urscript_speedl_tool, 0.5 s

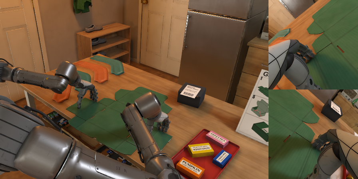R 106 680 793, -4 100 -5, 58 6 81, 90, tips 10 -2 134, 25 104 135, 7 105 136, -11 105 131. L -224 681 1027, -4 100 -5, -57 -6 -82, 89, tips 10 1 134, 25 -103 135, 6 -105 135, -11 -105 131. Base. Camera 700, 1 50 86, 100 -3 0

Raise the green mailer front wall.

speedl(in_tool([-0.001, -0.055, 0.004, -0.01, 0.01, 0.15]), a=5) # right
rq_move(37) # right
set_thumb([0.000, 0.000, 0.000]) # right
set_index([0.000, 0.000, 0.000]) # right
set_middle([-0.002, -0.001, 0.000]) # right
set_ring([0.000, 0.000, 0.000]) # right
speedl(in_tool([0.004, -0.002, -0.001, 0.00, -0.01, 0.16]), a=5) # left
rq_move(38) # left
set_thumb([0.000, 0.000, 0.000]) # left
set_index([0.000, 0.000, 0.000]) # left
set_middle([0.002, 0.004, 0.000]) # left
set_ring([0.000, 0.000, 0.000]) # left
set_base([0.000, 0.000, 0.000])
